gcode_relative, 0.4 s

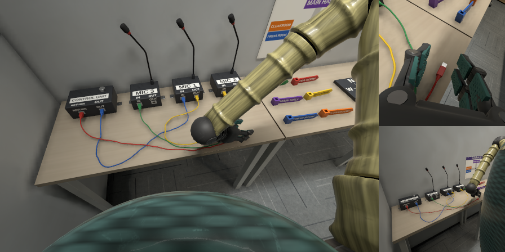R 539 -217 71, 42 -71 -56, -86 -51 0, 50. Base. Camera 125 -2 635, 61 -1 -79, -1 -100 0

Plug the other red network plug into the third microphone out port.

G91 G1 X-1.2 Y-4.6 Z-0.2 A0.2 B-0.1 C-0.6 S50.0
M100 (base) -0.2 0.0 0.0
